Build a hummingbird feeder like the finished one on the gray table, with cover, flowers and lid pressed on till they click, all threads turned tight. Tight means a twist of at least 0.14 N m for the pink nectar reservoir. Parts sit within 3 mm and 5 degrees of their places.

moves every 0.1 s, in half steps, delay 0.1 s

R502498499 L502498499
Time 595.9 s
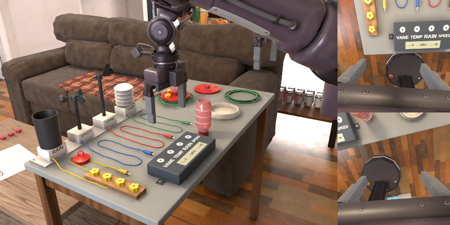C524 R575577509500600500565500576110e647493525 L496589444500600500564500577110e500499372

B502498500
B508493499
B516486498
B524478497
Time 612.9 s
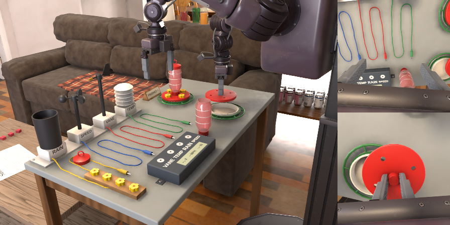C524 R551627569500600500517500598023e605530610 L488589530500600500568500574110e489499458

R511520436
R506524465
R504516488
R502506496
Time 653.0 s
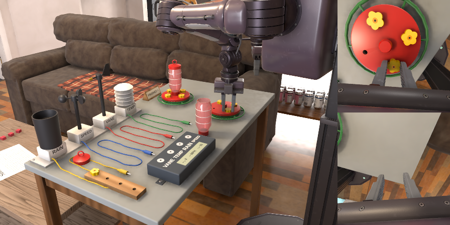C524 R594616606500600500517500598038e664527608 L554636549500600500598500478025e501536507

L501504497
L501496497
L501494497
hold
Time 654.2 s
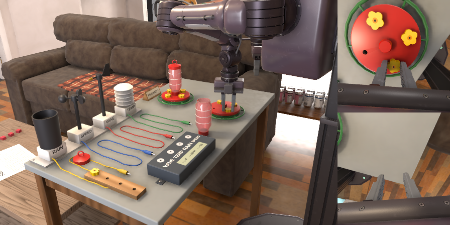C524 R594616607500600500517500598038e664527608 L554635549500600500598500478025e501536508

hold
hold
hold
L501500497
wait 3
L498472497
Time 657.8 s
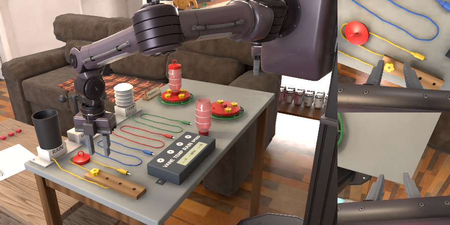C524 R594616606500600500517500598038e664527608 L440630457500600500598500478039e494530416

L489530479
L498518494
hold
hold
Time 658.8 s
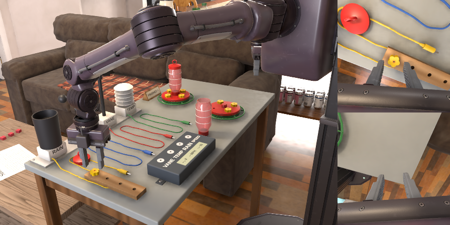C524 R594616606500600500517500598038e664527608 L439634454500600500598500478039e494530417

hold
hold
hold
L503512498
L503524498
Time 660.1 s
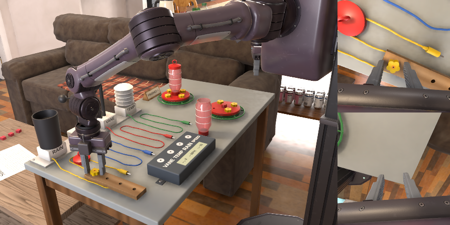C524 R594616606500600500517500598038e664527608 L439640454500600500598500478039e492532419

hold
hold
hold
hold
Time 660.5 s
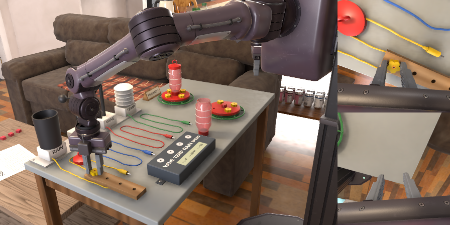C524 R594616606500600500517500598038e664527608 L439640454500600500598500478025e492532419

hold
L504470502
L510446508
L532448534
L555462560
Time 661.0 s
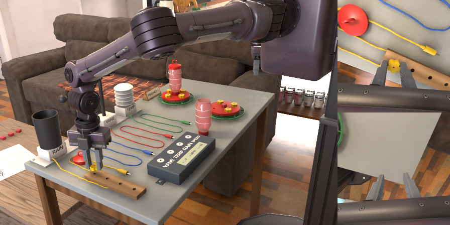C524 R594616606500600500517500598038e664527608 L440633456500600500598500478025e494530416

L567478578
L571490585
L574496586
L573496584
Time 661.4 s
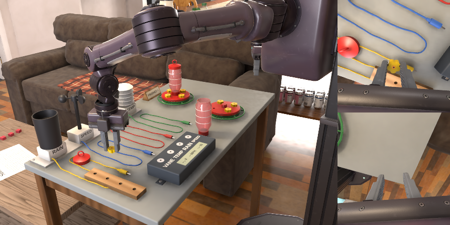C524 R594616606500600500517500598038e664527608 L455629473499600500598500478025e493530418

L573494584
L573494584
L573494584e473492558
L576496582e474494567
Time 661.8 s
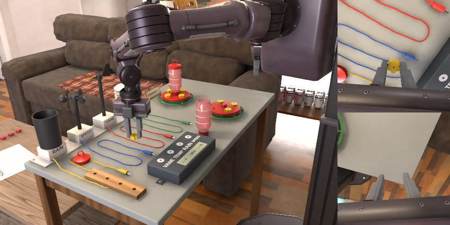C524 R594616606500600500517500598038e664527608 L470628492500600500598500478025e487529429

L578496581e475496573
L577496579e479500578
L579494578e482500583
L581496574e487504587
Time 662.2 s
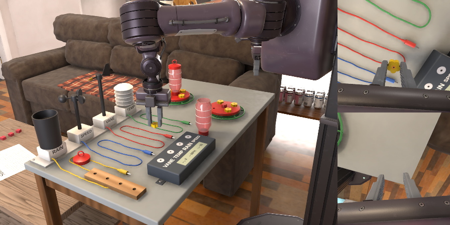C524 R594616606500600500517500598038e664527608 L487627510500600500598500478025e483529445

L581494574e493504593
L583496573e499502598
L583494573
L583494570
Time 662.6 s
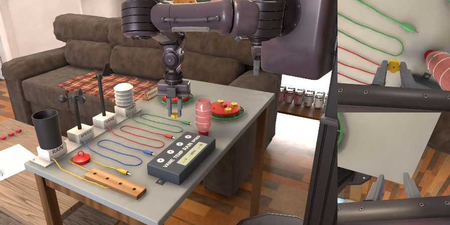C524 R594616606500600500517500598038e664527608 L505626527500600500598500478025e482529466

L585496569e519508597
L585496569e528486603
L582494569e541486604
L582496569e544502595
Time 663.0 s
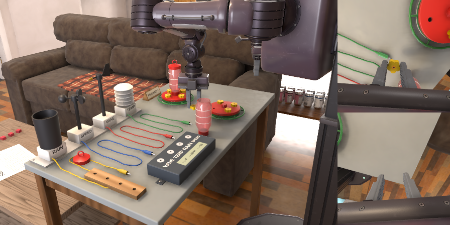C524 R594616607500600500517500598038e664527608 L523626543500600500598500478025e489528488

L579506563e548512586
L570512557
L547522536
L525526517
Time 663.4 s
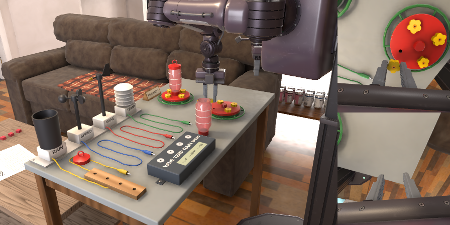C524 R594616607500600500517500598038e664527608 L540628557500600500598500478025e498531504

L507518503
hold
hold
L501498497
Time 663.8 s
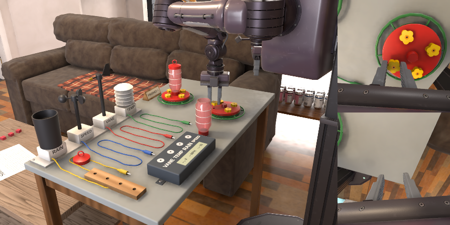C524 R594616606500600500517500598038e664527608 L541631558500600500598500478025e499533505

hold
hold
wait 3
L500500496
L498500494
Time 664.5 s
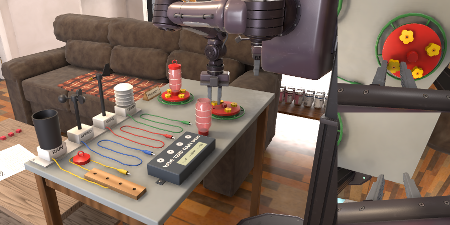C524 R594616607500600500517500598038e664527608 L541631558500600500598500478025e499533505

hold
hold
hold
L500508500
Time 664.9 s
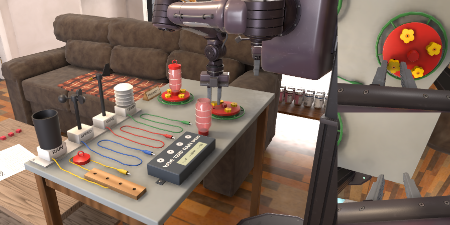C524 R594616607500600500517500598038e664527608 L541631558500600500598500478025e499533505

L500518500
L499520498
L501518497
L501518497
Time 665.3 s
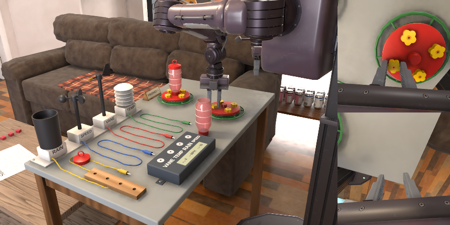C524 R594616607500600500517500598038e664527608 L541635558500600500598500478025e499536505

L501516497
hold
hold
L501504497
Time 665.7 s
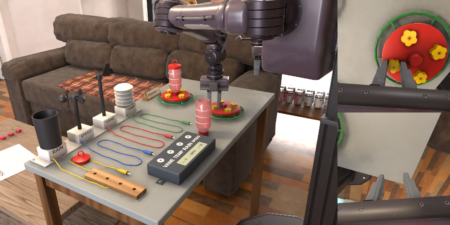C524 R594616606500600500517500598038e664527608 L541636558500600500598500478025e499536505

L501496497
L501494497
hold
hold
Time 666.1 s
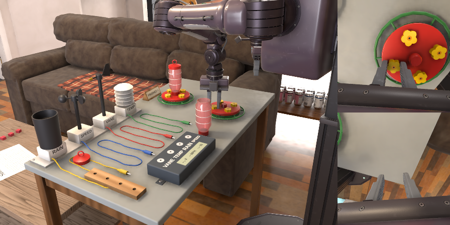C524 R594616607500600500517500598038e664527608 L541635558500600500598500478025e499536505

hold
hold
L499500498
L499502498500500500510
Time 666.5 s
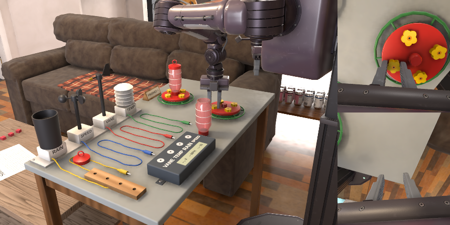C524 R594616607500600500517500598038e664527608 L541635558500600500598500478025e499536505

L501502497
hold
hold
hold
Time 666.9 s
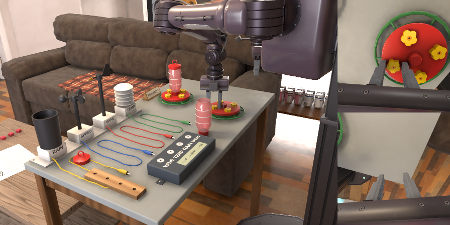C524 R594616607500600500517500598038e664527608 L541636558500600500598500478035e499536505

hold
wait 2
L501476497
L497454492
L490440473e479458478
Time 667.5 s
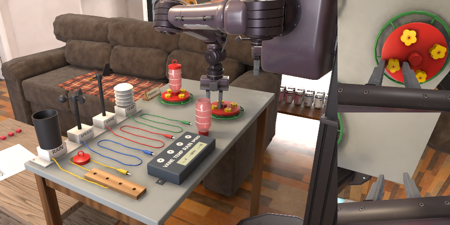C524 R594616607500600500517500598038e664527608 L541632558500600500598500478035e498534504

L485434450500500500540e471436462
L477436434500500500540e470422450
L473444425500500500540e470430438
L473448420499500498540e471448428
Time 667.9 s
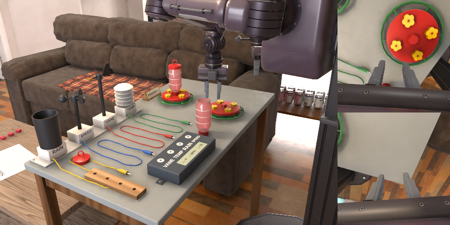C524 R594616606500600500517500598038e664527608 L537619547499600500598501478035e492519493

L474448422499500498540e471462421
L471448421500500500528e480452418
L473450420e488448415
L475464424e490468418
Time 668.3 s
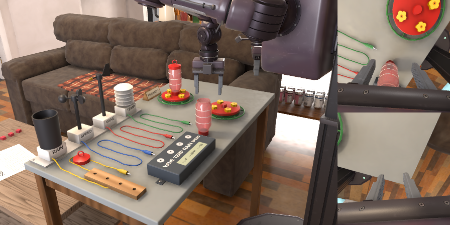C524 R594616607500600500517500598038e664527608 L530608530500600501598500478076e487508474

L477482431
L484504456
L491518479
L497514492
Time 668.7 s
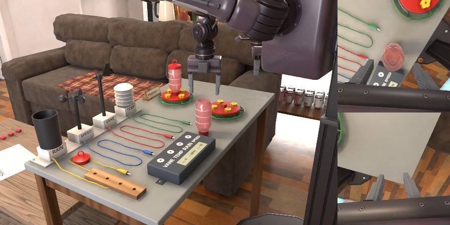C524 R594616606500600500517500598038e664527608 L526605518500600501598500478080e485508463

L501504497
L502500499
hold
hold
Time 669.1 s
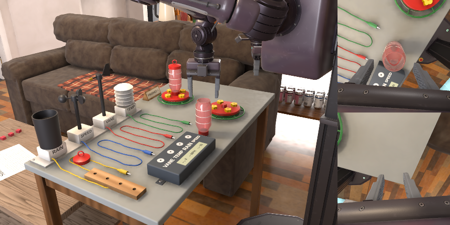C524 R594616607500600500517500598038e664527608 L526607518500600500598500478080e485509464

hold
L501524497
L501550497
L501566497
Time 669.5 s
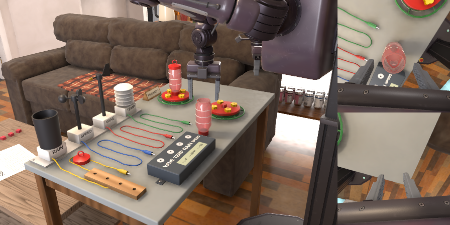C524 R594616606500600500517500598038e664527608 L526612518500600500598500478080e485512465

L501568497500500500500e496536527
L501556497e499528524
L501536497
L502516496
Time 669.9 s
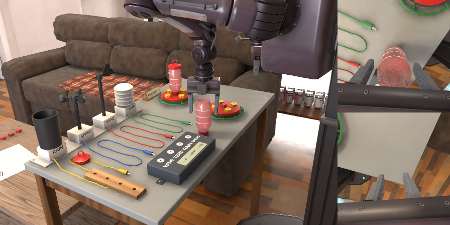C524 R594616607500600500517500598038e664527608 L526624518500600500598500478080e484518470

hold
hold
L501498497500500500460
L499500498500500500460
L499500498500500500460
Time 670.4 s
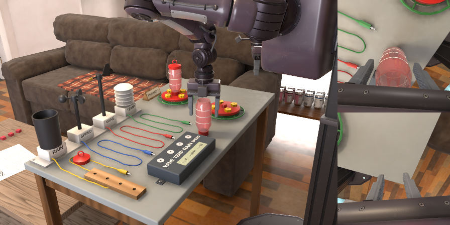C524 R594616607500600500517500598038e664527608 L526625518500600500598500478079e484519470

hold
L501498497500500500460
L501498497500500500490
L502498499500500500490
L502498499500500500490
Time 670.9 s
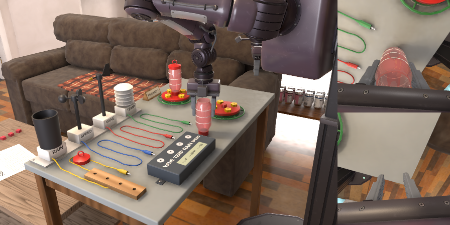C524 R594616606500600500517500598038e664527608 L526625518500600500598500478057e484519470

L501500497
hold
hold
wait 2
L501476497500498500500
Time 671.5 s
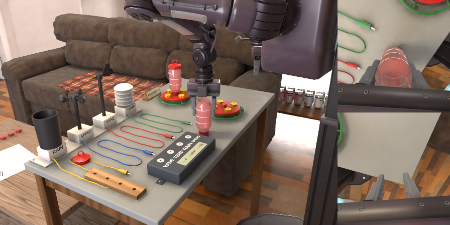C524 R594616606500600500517500598038e664527608 L526625518500600500598500478057e484519470

L504454502500494500500
L516446525501486502500
L531448549500478500500
L542460568500474500500e521480570
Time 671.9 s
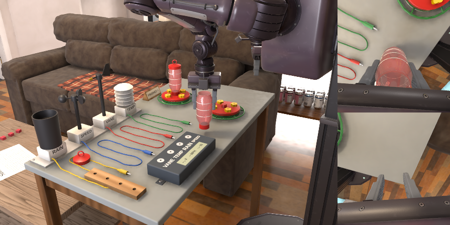C524 R594616606500600500517500598038e664527608 L529616521500600500599500486057e485514474

L547474577500472500500e530486583
L549480580500472500500e536494586
L551480579502474499500e539500579
L550480577502474499500e539502572
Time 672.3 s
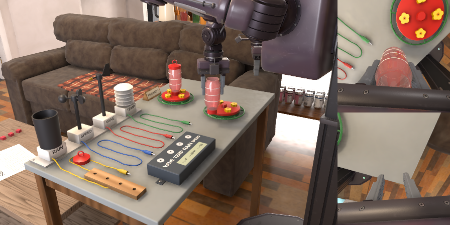C524 R594616607500600500517500598038e664527608 L539610539500600499600500507057e493512492

L547482577502474499500e545504571
L545492573501474502500e549508569
L540504562501478502500e545514559
L526514540502488499500e528516537
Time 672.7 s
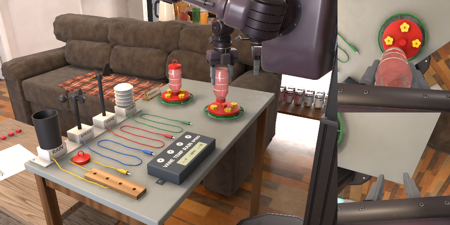C524 R594616607500600500517500598038e664527608 L549608556499600499597501526057e503513507

L512520519502496499500
L502514503
hold
hold
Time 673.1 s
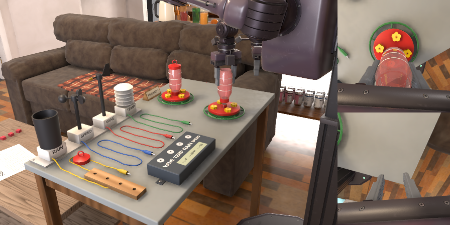C524 R594616606500600500517500598038e664527608 L552611560500600500596500530057e505515510

hold
hold
hold
hold
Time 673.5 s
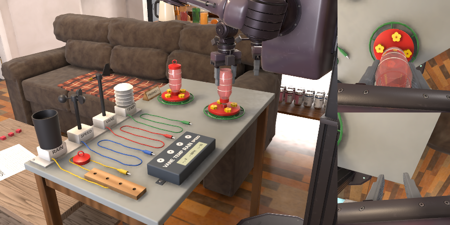C524 R594616607500600500517500598038e664527608 L552611560500600500596500529057e505515510

L500506496
L501514497
L501516497
L501514497
L501512497
